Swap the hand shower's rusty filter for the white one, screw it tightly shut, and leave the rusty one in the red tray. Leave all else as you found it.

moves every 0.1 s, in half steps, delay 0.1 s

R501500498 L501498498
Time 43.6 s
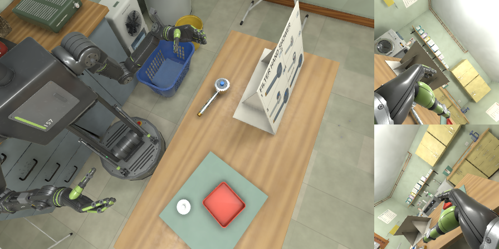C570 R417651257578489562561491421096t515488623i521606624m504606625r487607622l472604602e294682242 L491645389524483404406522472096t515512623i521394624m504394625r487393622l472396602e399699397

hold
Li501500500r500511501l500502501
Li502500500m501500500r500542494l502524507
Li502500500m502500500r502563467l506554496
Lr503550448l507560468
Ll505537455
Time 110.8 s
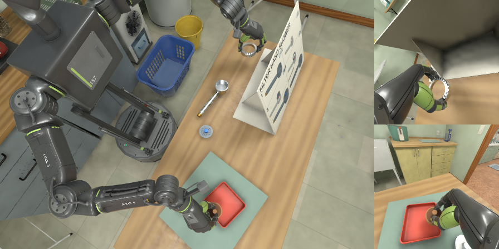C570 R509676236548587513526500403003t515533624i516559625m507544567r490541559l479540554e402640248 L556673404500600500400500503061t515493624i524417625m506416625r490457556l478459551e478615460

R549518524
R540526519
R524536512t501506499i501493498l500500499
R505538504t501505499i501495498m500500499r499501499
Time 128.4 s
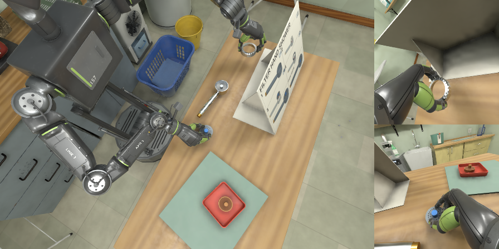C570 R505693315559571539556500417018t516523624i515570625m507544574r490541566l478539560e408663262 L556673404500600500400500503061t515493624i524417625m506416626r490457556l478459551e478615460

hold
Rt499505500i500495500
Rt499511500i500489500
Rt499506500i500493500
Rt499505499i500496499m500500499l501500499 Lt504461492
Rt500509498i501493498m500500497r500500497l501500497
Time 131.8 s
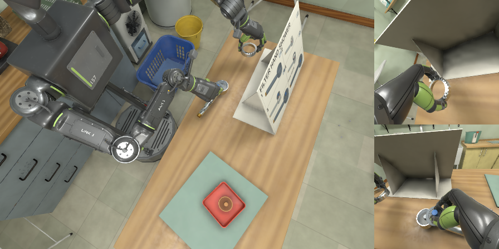C570 R519677360537579549579500439005t516532625i516561625m507544566r490542559l479540554e437651289 L557674404500600500400500503061t515493624i524417625m506416626r490457556l478459551e478615460

R516512528492502506500t501508497i501493498m500500499r500500499l500501499e522476544
R510512516t501509497i501491498m500500498r500501498l500501498e513482525
R504512508t500507498i501492498e507488513
R501510503t500504499i501495499e504492508
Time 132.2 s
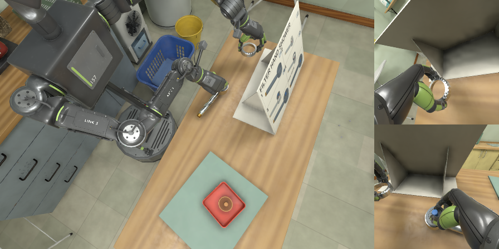C570 R524681367534583544579500439004t516533624i516561625m507544565r490542558l478541553e442645299 L556673404500600500400500503061t515493624i524417625m506416626r490457556l478459551e478615459

R500506500m500500501r500500501l500500501e505490506
R499504502e505490506
R499502504m499500502l501499502
R501500504503500497500 Lt504461492m499519495
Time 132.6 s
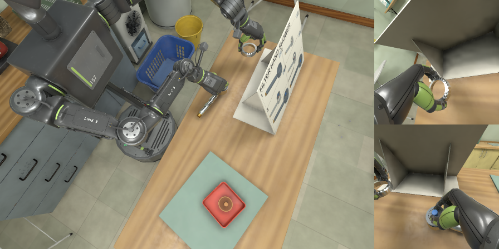C570 R525683368534583544579500439005t516533624i516561625m507544565r490542558l478541553e443643299 L556673404500600500400500503061t515493624i524417625m506416626r490457556l478459551e478615459

R498502499511500491500
R494506492517500484500
R490508491519500485500
R492508491517500486500e479538479
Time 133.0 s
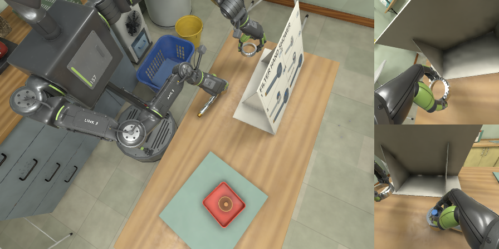C570 R525684368539577550579500439005t516533624i516561625m506544566r490542559l479540554e441647297 L556673404500600500400500503061t516493624i524417625m505416625r490457556l478459551e478615459

R495504494r500499501e486528491
R496502499503500497500e496510501
Re499502502 Lt501461492
hold
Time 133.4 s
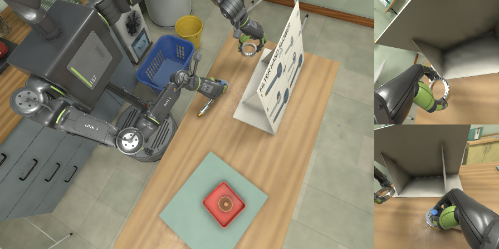C570 R524685368544571556579500439005t516533624i516561625m506544566r490542559l479540554e438652294 L556673404500600500400500503061t516493624i524417625m505416625r490457556l478459551e478615459

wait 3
Rt501503499i500496499
Rt500501500i500499500
Rt500499500i500501500
Rt500497500i500503500
Rt500495500i500505500
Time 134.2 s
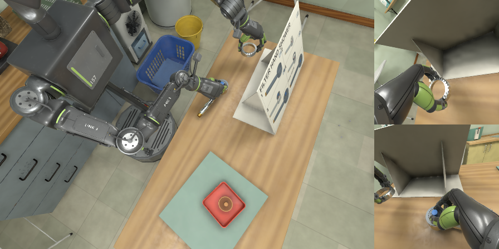C570 R524685368544571556579499439007t516531624i516562626m506544566r490541560l479540554e438652294 L556673404500600500400500503061t516493624i524417625m505416625r490457556l478459551e478615459

Rt499484500i499516500m500499503r500500502l500500502
Rt499486500i499513500m500498504r500498503l500499504
Rt498488500m500499504r500498503l500499504
Rm500500505r500499503l500499503
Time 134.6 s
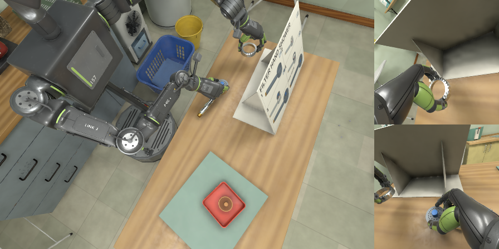C570 R524685368544571556579499439025t516519625i515575626m506543569r490541561l479540556e438652294 L556673404500600500400500503061t516493624i524417625m505416625r490457556l478459551e478615459

Rt500499500m500501504r500501503
Rt500501500r500500502l500500501
Rt500502500r500500502
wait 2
R499492497 L495496496t501461492m501518496
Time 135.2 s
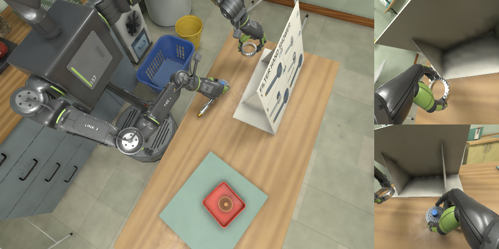C570 R524685368544571556579499439029t515516624i515577626m506544574r490540566l478539559e438652294 L556673404500600500400500503061t516493624i524417625m505416625r490457556l478459551e478615459

R497476497 L481494486500504500500
R494462494 L463492472500510500500
R479468479 L445488456501516498500
R463482457e483494453 L432488443500520500500e497490503
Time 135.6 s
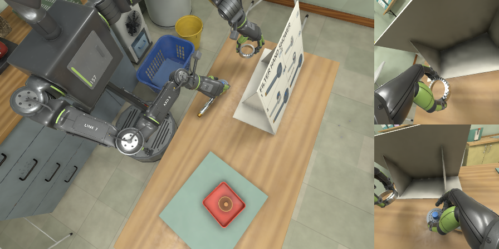C570 R524681367544571556579499439029t515516624i515577626m506544574r490540566l478539559e438651293 L553673401500600500400500507061t514493624i524418625m507416626r490457556l478459551e478615460

R444494430499500502500e466498427 L425488437502520501500
R430500414e450504411 L425486437500520500500
R426504408e438506410 L427488440500520500500
R424504407500500500500e429500411 L431488445499520502500
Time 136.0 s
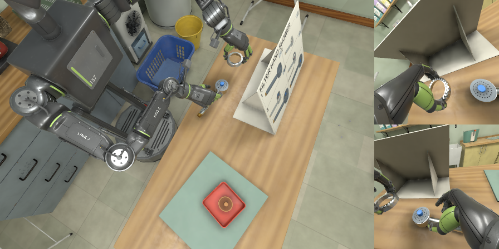C570 R513679353543571555579500438029t515516624i515577626m506544574r490540566l478539559e431651277 L537671388501600500402501522061t514493624i524418625m507416626r490457556l478459551e477613461

R427504410e425496418 L447490456499516502500
R433504419497500501500e426494429 L465494472500510500500
R448502438e441490448 L480496483500506500500t504461493m499519496
R466502460 L492496493
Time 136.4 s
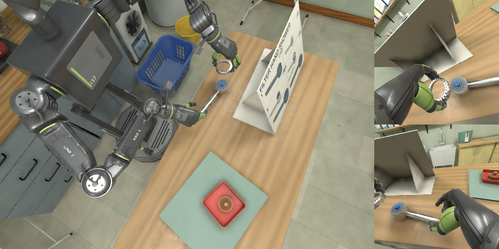C570 R497681334544572555578500438029t515516624i515577626m506544574r490540566l478539559e414650259 L526669378500600500406500533061t514493624i524418625m507416626r490457556l478459551e478612459

R482502478
R492500491
R497498497
hold
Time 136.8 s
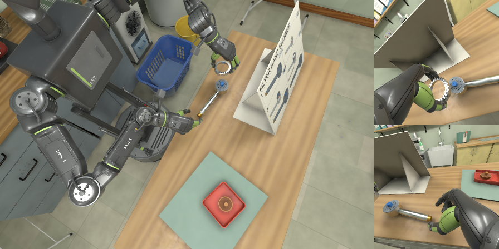C570 R493681328543572554579500438029t515516624i515577626m506544574r490540566l478539559e408649254 L525669377500600500406500534061t515493624i524418625m506416626r490457556l478459551e478611459

hold
R510510514 L490512484496500486500
R524522530 L485526468492500472500
R531532541 L482536463489500469500
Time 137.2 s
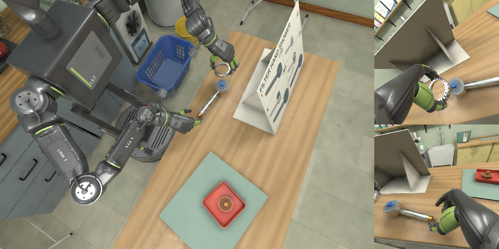C570 R495683330543572554579500438029t515516624i515577626m506544574r490540566l478539559e409650255 L524671375507600498406507534061t515493624i524418625m506416626r490457556l478459551e478612459

R531536541 L482536463489500469500
R523534532e526518531 L485532474492500479500
R514530521 L491526489495500490500
R510528514 L495522496
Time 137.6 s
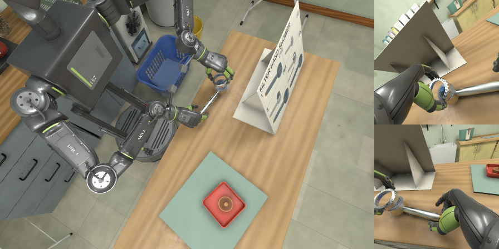C570 R501691338543572554579500438029t515516624i515577626m506544574r490540566l478539559e416655263 L522679369525596491409527533061t515493624i524418625m506416626r490457556l478459551e481619456

R507526511 L496520499
R503514505 L501514498
L503508497
L508502496
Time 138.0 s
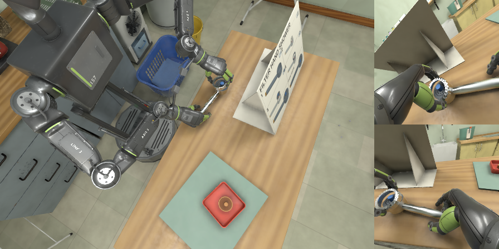C570 R503695340543572554579499438029t515516624i515577626m506544574r490540566l478539559e417658267 L523683368526596491410528533061t515493624i524418625m506416626r490457556l478459551e481622455

Re500500500 L512498495501500503500e505492489
L510498495505500512500e507482485
Rm500500501 L508500496508500521500e507480483
L508502496509500526500
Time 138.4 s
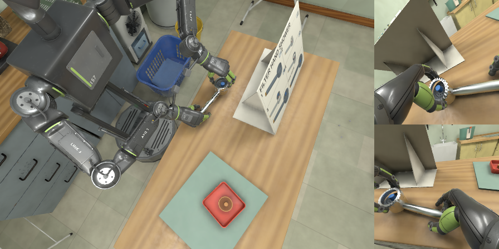C570 R503695340543572554579500438029t515516624i515577626m506544574r490540566l478539559e418658267 L525684367519598493408521533062t515493625i524418625m506416626r490457556l478459551e482621453

L508504496509500526500
L505504497508500521500
L501504498506500514500
L498506499504500508500
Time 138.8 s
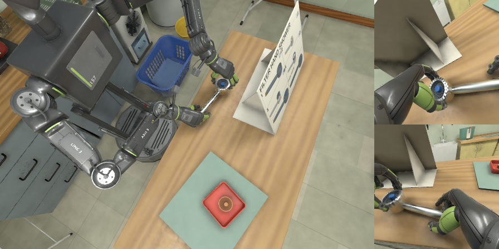C570 R503695340543572554579500438029t515516624i515577626m506543574r490540566l478539559e418658267 L526685367502600499406502534061t515493624i524418625m506416626r490457556l478459551e484618449

L496508499
hold
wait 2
Rt500512500i500488500
hold
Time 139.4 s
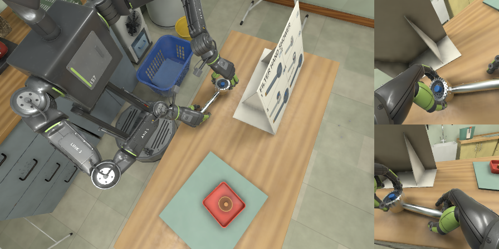C570 R503695340543572554579500438029t515516624i515577626m506543574r490540566l478539559e418658267 L526686367500600500406500534061t515493624i524418625m506416626r490457556l478459551e484618448

Rt500512500i500487500
Rt500504500
Rt500499500i500498500
Rt501504498i501495498m500500499r500500499
